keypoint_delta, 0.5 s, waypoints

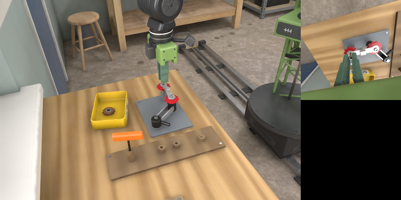R 11 441 671, 0 100 0, 32 0 -95, 9. Camera 517, -4 60 80, 100 7 0

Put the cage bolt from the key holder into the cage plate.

R500510500503500492497500509
